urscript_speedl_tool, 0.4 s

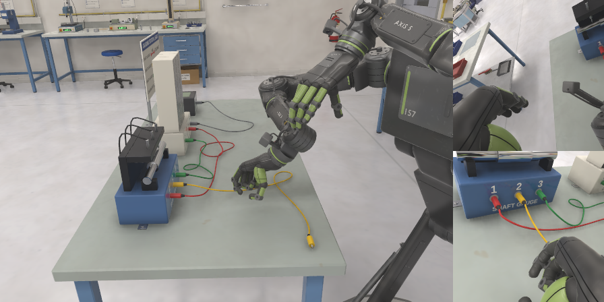R 34 518 829, -27 91 -32, -69 6 73, 15, tips 17 26 106, 17 68 108, 6 44 74, -10 40 66, -21 39 59. L 181 258 725, 0 100 0, 91 0 41, 96, tips 15 12 123, 21 -106 124, 4 -106 125, -13 -107 122, -28 -104 102. Base. Camera 1446, -1 41 91, 100 3 0

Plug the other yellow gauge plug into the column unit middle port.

speedl(in_tool([-0.055, -0.157, 0.001, 0.24, 0.01, -0.68]), a=5) # right
rq_move(216) # right
set_thumb([0.000, 0.000, 0.000]) # right
set_index([0.000, 0.000, 0.000]) # right
set_middle([0.000, 0.000, 0.000]) # right
set_ring([0.000, 0.000, 0.000]) # right
set_little([0.000, 0.000, 0.000]) # right
speedl(in_tool([-0.001, 0.000, 0.000, 0.00, 0.00, 0.00]), a=5) # left
rq_move(0) # left
set_thumb([0.000, 0.000, 0.000]) # left
set_index([0.000, 0.000, 0.000]) # left
set_middle([0.000, 0.000, 0.000]) # left
set_ring([0.000, 0.000, 0.000]) # left
set_little([0.000, 0.000, 0.000]) # left
set_base([0.000, 0.000, 0.000])
